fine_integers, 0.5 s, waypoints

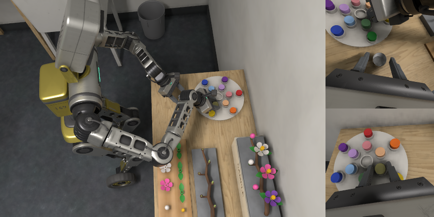R 597 -95 834, 66 9 -75, 13 -99 0, 39. L 443 -28 839, 52 -41 -75, -62 -79 0, 58. Base. Camera 327 -695 2066, 1 46 -89, 98 -18 -8
59705,-9543,83406,-28886,-1915,-10957,3868,44334,-2814,83928,25927,-8965,9719,5763,0,0,0

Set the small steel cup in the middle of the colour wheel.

59712,-9533,84026,-28899,-1896,-10955,3868,44335,-2817,84637,25923,-8960,9721,2959,-23,0,0
